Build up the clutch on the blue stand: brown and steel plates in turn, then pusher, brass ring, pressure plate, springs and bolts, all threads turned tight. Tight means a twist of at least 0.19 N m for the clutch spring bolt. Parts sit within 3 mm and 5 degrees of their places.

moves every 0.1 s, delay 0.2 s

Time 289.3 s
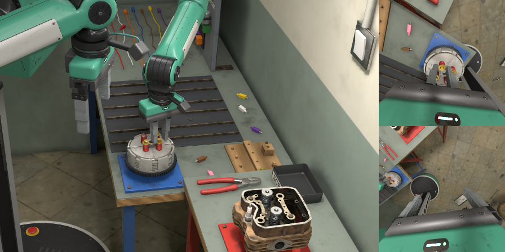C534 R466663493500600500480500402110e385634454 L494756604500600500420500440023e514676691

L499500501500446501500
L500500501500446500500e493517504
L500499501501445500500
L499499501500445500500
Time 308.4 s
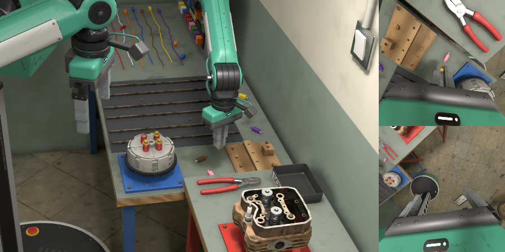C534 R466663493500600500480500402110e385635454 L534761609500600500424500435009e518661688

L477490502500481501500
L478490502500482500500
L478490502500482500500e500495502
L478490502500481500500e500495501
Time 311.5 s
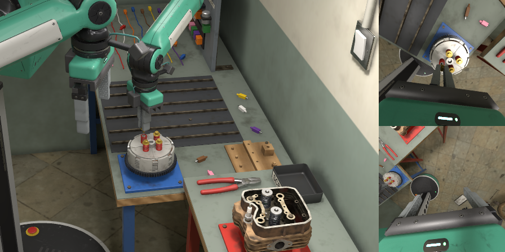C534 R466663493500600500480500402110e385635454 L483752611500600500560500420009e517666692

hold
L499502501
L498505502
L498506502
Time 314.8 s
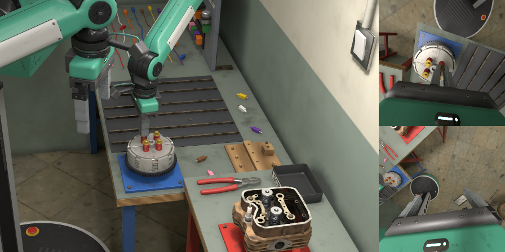C534 R466663493500600500480500402110e385635454 L483757612500600500476500597009e519648678

L498500501500555500500e500501499
L498500501500554500500e500498497
L498500501499554500500e500501501
L498500501499555500500e500499500
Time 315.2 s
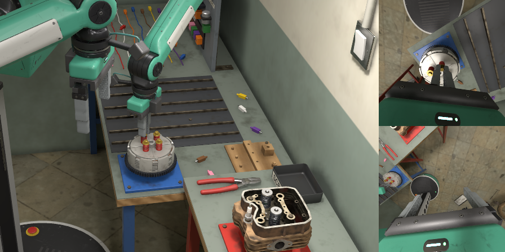C534 R466663493500600500480500402110e385634454 L483757611500600500553500585009e519648678

L498500501500550500500e500505501
L498500501500532500500
hold
L498500501500502500500
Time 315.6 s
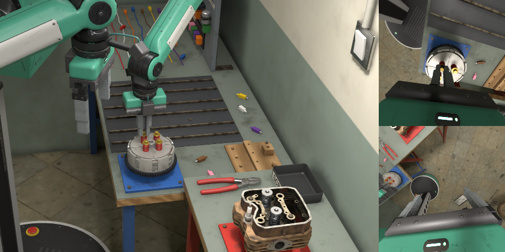C534 R466663493500600500480500402110e385635454 L482757611500600500597500523009e519648677

hold
L498499501499500500514
L498498501
L499497501500496500500
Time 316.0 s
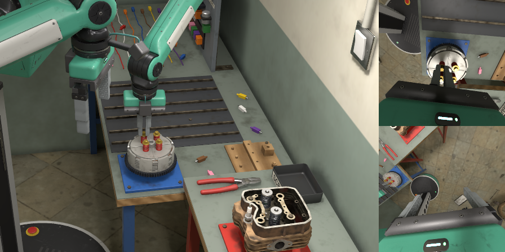C534 R466663493500600500480500402110e385634454 L482757611500600500599500512009e519648677

L500497501500477500500
L500499501500457500500
L500500502500448501500
L500499502500445501500
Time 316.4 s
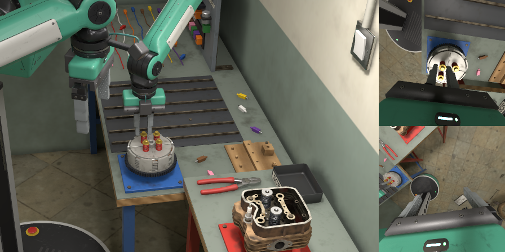C534 R466663493500600500480500402110e385634454 L482756611500600500597500525023e519649679

L499499501500445500500
L499499500500446500500
L499500500500446500500e497519510
L499500501500446500500
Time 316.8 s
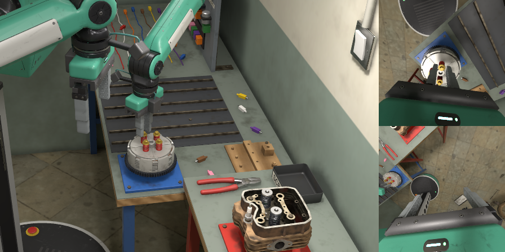C534 R466663493500600500480500402110e385634454 L482756612500600500550500587023e518659686

L499499501500446500500
L500499502500446500500
L500500502500446500500
L499500501500446500500e494519509
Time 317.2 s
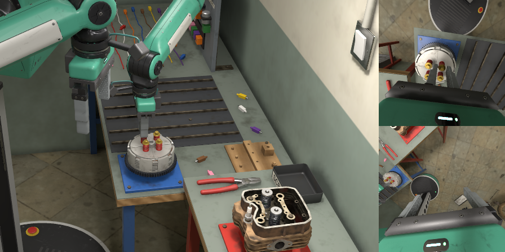C534 R466663493500600500480500402110e385635454 L482756611500600500472500596023e516668691

L499499501500446500500
L499499500500446500500
L499500501500446500500
L500500501500446500500
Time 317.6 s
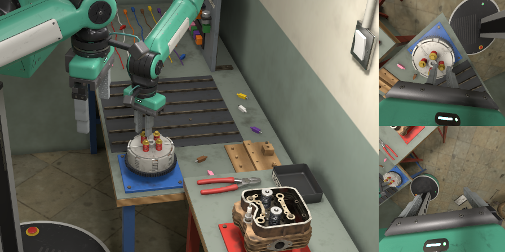C534 R466663493500600500480500402110e385635454 L482756612500600500412500547023e513676695

L500500501500446500500e491520507
L499499501500446500500
L499499501500446500500
L499500501500446500500e489520506
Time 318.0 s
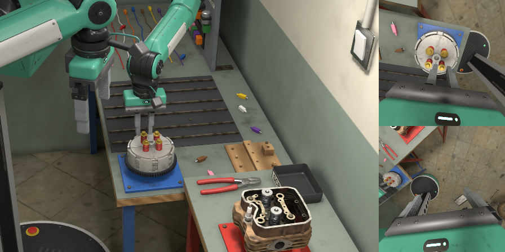C534 R466663493500600500480500402110e385635454 L482756611500600500405500469023e509686699

L499500501500446500500
L500500501500445500500
L499500502500446500500
L499499501500446500500e488520503
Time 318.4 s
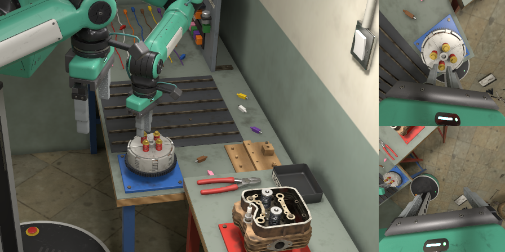C534 R466663493500600500480500402110e385634454 L482756611500600500457500410023e504695701

L499499501500446500500
L500499501500450500494
L499500501500468500500
L499501501
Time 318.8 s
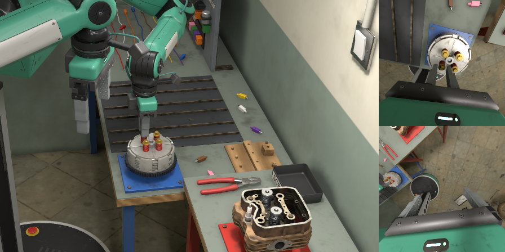C534 R466663493500600500480500402110e385635454 L482756611500600500536500407023e498704703

hold
hold
hold
L499499501500500500483
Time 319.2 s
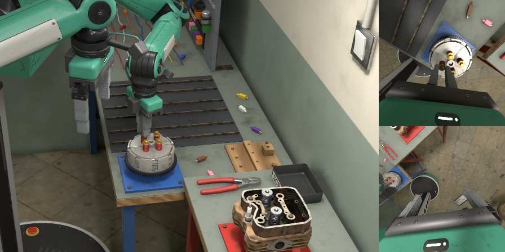C534 R466663493500600500480500402110e385635454 L482756611500600500560500420017e496708703

hold
hold
hold
L499499501500512500500
L499499501500533500500
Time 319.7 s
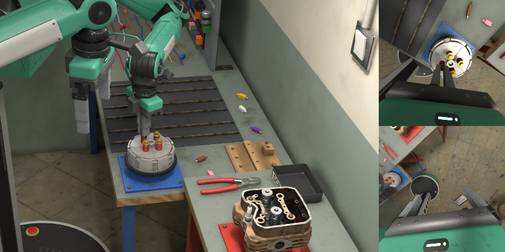C534 R466663493500600500480500402110e385635454 L482756611500600500560500420009e496708703

L499499501500549500500e516477498
L499499501500554500500
L499499501500554500500
L499499501499554499500
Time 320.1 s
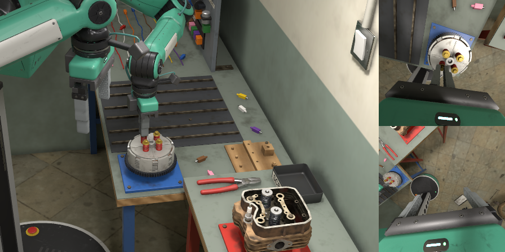C534 R466663493500600500480500402110e385635454 L482756611500600500522500402009e499703702

L499499501499554499500e514477495
L499499501500554500500
L499499501500554500500
L499499501499554500500
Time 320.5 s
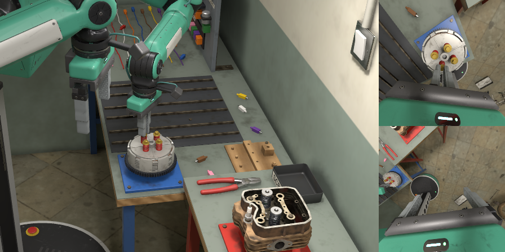C534 R466663493500600500480500402110e385635454 L482756612500600500445500416009e505693701

L499499501499554500500e510478493
L499499501499554499500
L499499501499554499500
L499499501500555499500
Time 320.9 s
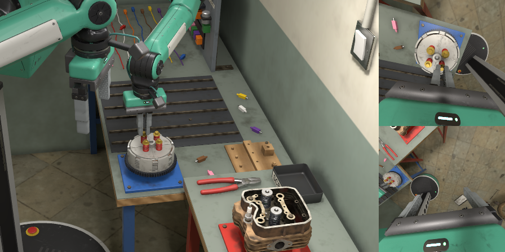C534 R466663493500600500480500402110e385635454 L482756612500600500402500482009e510684698

L498499501500555500500e509477488
L498499501500555500500
L498499501500554500500
L498499501500554500500
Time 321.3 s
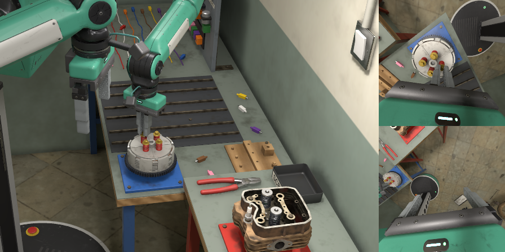C534 R466663493500600500480500402110e385635454 L482756612500600500419500558009e514675695

L498499501499554500500e505478487
L498499501499554499500
L498499501500554499500
L498499501500554500500
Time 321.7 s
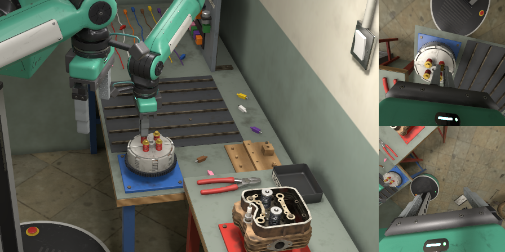C534 R466663493500600500480500402110e385635454 L482756612500600500486500599009e517666690

L498499501500554500500
L498499501500555500500e503477484
L498499501500555500500
L498499501500554500500
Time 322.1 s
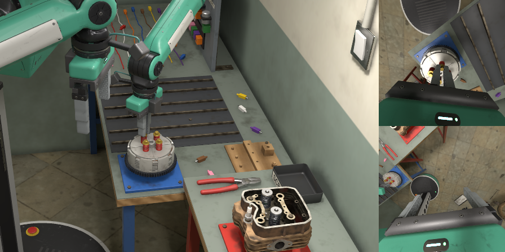C534 R466663493500600500480500402110e385635454 L482756611500600500561500579009e519657685

L498499501500543500500
L498499501500521500500
hold
hold
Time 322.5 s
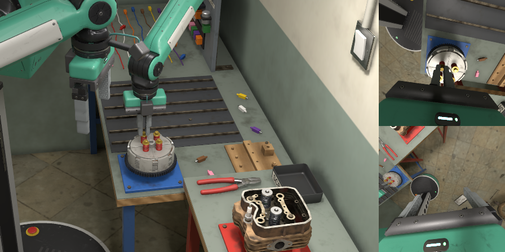C534 R466663493500600500480500402110e385635454 L482756611500600500599500517009e519649678

L498499501500500500514
hold
hold
hold
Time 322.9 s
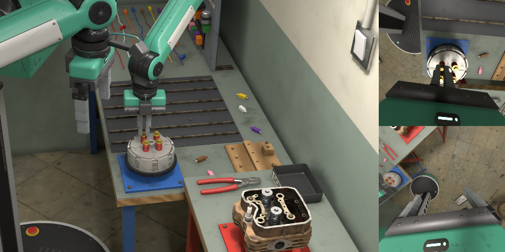C534 R466663493500600500480500402110e385635454 L482756611500600500599500512010e519648678

L500499501499496500500
L500499501500477500500
L500499501500457500500e500513511
L499499501500447500500
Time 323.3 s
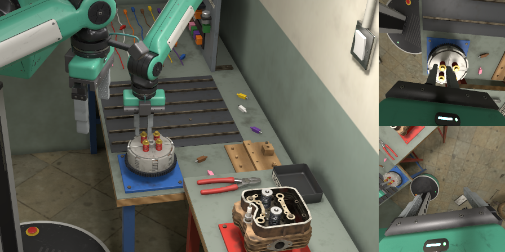C534 R466663493500600500480500402110e385635454 L482756611500600500599500514023e519649678

L499499501500446500500
L499500501500446500500
L499500501500446500500
L499500501500445500500
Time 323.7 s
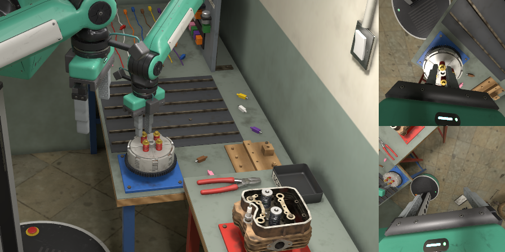C534 R466663493500600500480500402110e385635454 L482756611500600500566500575023e519656684

L500499501500446500500
L500499501500446500500e495519511
L499500501500446500500
L499500501500446500500
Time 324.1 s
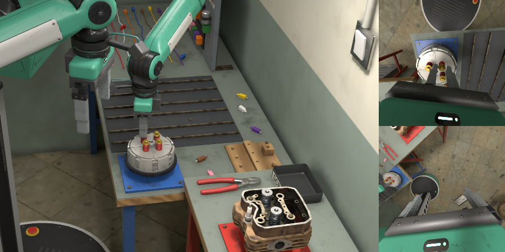C534 R466663493500600500480500402110e385635454 L482756611500600500492500600023e517666690

L499500502500446500500e494520510
L500499501500445500500
L499499501500446500500
L499499501500446500500
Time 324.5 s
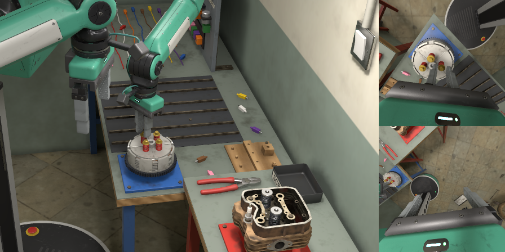C534 R466663493500600500480500402110e385635454 L482756611500600500423500563023e514674694

L499500501500446500500e491521508
L500500501500446500500
L500500501500446500500
L499500501500445500500e490520506
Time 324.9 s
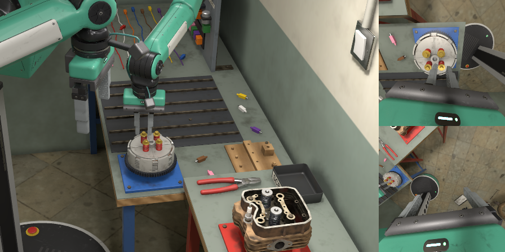C534 R466663493500600500480500402110e385635454 L482756611500600500401500488023e511684698

L499499501500446500500
L499499501500446500500
L499500502500446500500
L499500502500446500500e488519504
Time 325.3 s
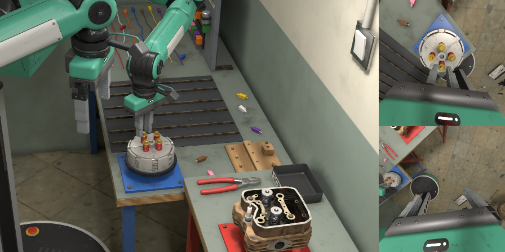C534 R466663493500600500480500402110e385635454 L482756611500600500440500420023e506692700

L500499501500445500500
L500499500500446500500
L499500501500449500494
L499500501500468500500
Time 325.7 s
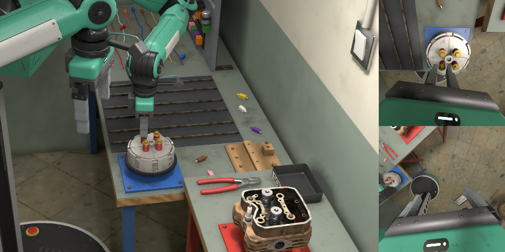C534 R466663493500600500480500402110e385635454 L482756612500600500516500401023e500701703

L499501501
hold
hold
L500499501500500500500
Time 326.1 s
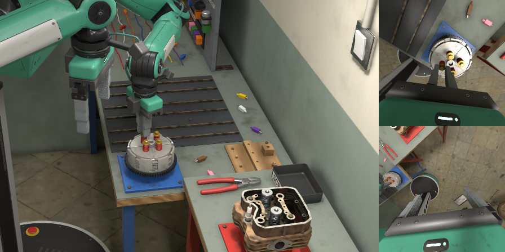C534 R466663493500600500480500402110e385635454 L482756611500600500560500420017e496708703

L499499501500500500483
hold
hold
hold
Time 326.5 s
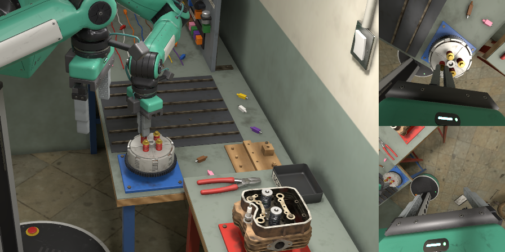C534 R466663493500600500480500402110e385635454 L482756611500600500560500420009e496708703

L499499501500512500500
L499499501500533500500
L499499501500549500500e516478497
L499499501500554499500
L499499501500554499500
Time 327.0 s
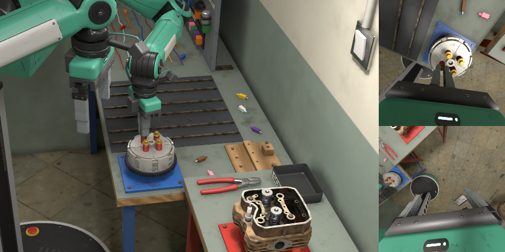C534 R466663493500600500480500402110e385635454 L482756611500600500541500409009e498705703

L499499501499554500500
L499499501499554500500e514476495
L499499501500554499500
L499499501500554499500
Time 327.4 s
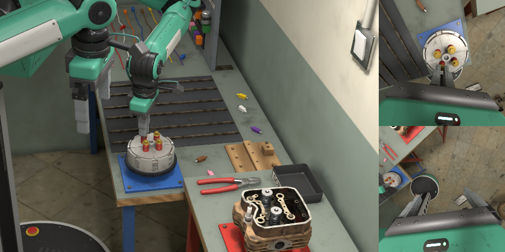C534 R466663493500600500480500402110e385635454 L482756612500600500463500407009e504696701

L499499501499554500500
L499499501499554500500e511476494
L499499501500555500500
L499499501500555499500
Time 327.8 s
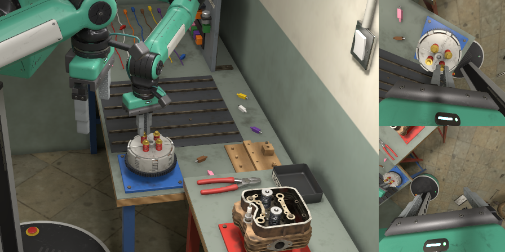C534 R466663493500600500480500402110e385635454 L482757612500600500408500462009e509686699

L499499501500554499500
L499499501500554500500
L498499501500554500500e508478491
L498499501499554500500
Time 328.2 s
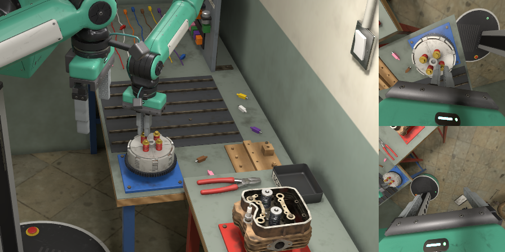C534 R466663493500600500480500402110e385635454 L482757612500600500409500541009e513677695

L498499501500554500500
L498499501500554500500e506478487
L498499501500555500500
L498499501499554500500
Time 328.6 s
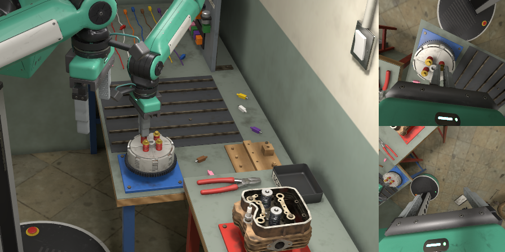C534 R466663493500600500480500402110e385635454 L482757612500600500466500594009e516668691

L498499501499554500500e503479486
L498499501500554499500
L498499501500555499500
L498499501500555500500
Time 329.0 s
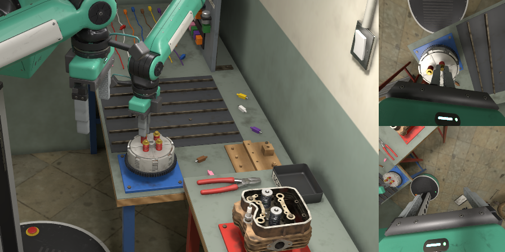C534 R466663493500600500480500402110e385635454 L482757611500600500544500590009e518659686

L498499501500554500500e501477483
L498499501500542500500
L498499501500521500500
hold
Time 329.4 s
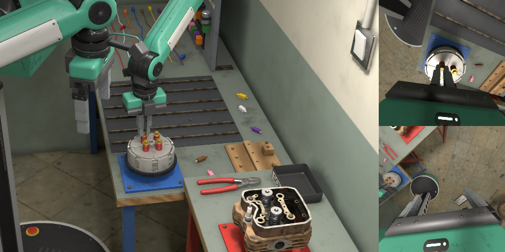C534 R466663493500600500480500402110e385634454 L482757611500600500595500530009e519650679

hold
L498499501500500500514
hold
hold
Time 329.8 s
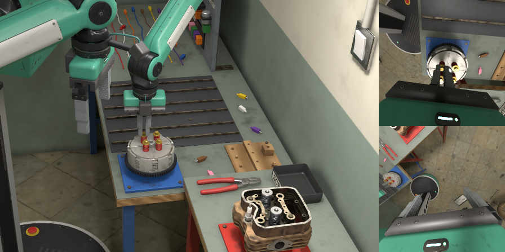C534 R466663493500600500480500402110e385634454 L482757611500600500599500512009e519647677

hold
L500499501500496500500
L500499501500477500500
L500499501500457500500
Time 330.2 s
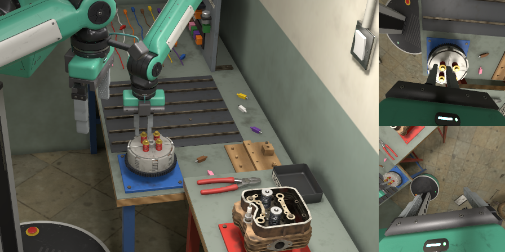C534 R466663493500600500480500402110e385634454 L482756611500600500599500512023e519647677

L499499501499447500500
L499499501500446500500
L499500501500446500500
L499500501500446500500e498519514
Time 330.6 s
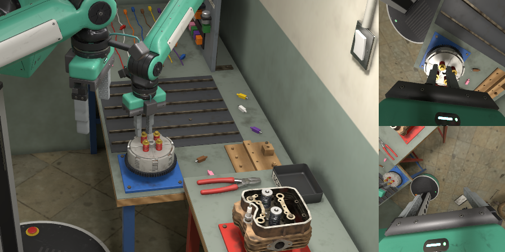C534 R466663493500600500480500402110e385634454 L482756611500600500580500560023e519654682

L499500501500446500500
L500499501500446500500
L500499501500445500500
L499500501499446500500e495520512
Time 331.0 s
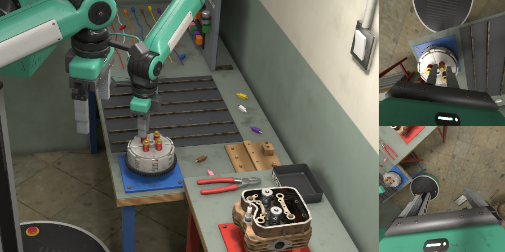C534 R466663493500600500480500402110e385635454 L482756611500600500513500599023e518663687

L499500501499446500500
L499499501500446501500
L499499501500446501500
L499500502500446500500e492520508
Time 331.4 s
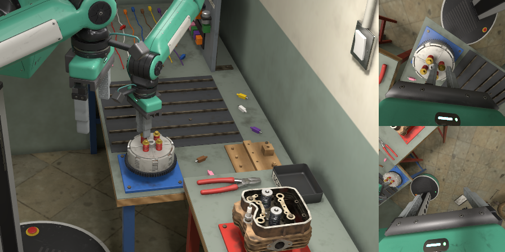C534 R466663493500600500480500402110e385635454 L482756611500600500437500578023e515672693

L499500502500446500500
L500499501500446500500
L500500501500445500500
L499500501500446500500e491519505
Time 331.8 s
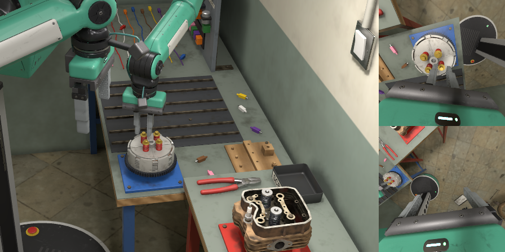C534 R466663493500600500480500402110e385635454 L482756612500600500400500509023e512681697

L499500501500446500500
L500499501500446500500
L499499501500446501500
L499499501500446500500
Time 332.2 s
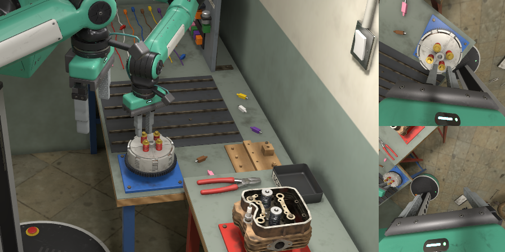C534 R466663493500600500480500402110e385635454 L482756611500600500425500434023e507690700

L499500501501446500500e488520502
L499500501501445500500
L500500501500445500500
L500500501500450500494
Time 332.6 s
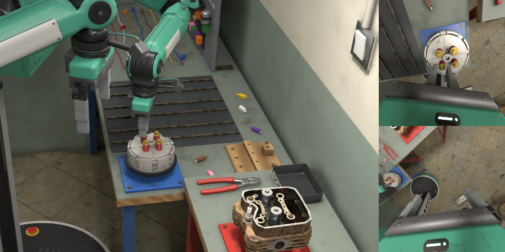C534 R466663493500600500480500402110e385635454 L482756612500600500495500400023e502699702

L499500501500469500500e493511501
L499500501500488500500
hold
hold
